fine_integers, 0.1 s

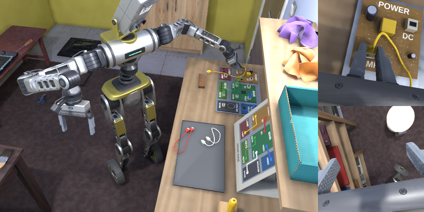R 397 -433 341, 27 -16 -95, -73 -68 -9, 110. L 235 722 43, 46 45 -77, 70 -72 0, 16. Base. Camera 1157 -567 1167, -59 40 -70, 57 82 0
39668,-43292,34083,28008,-12441,4848,11000,23451,72205,4314,-25308,-10305,-9208,1580,0,0,0

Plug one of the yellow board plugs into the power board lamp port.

39662,-43311,34064,28010,-12441,4849,11000,23444,72191,4406,-25297,-10290,-9209,2980,-5,-2,3
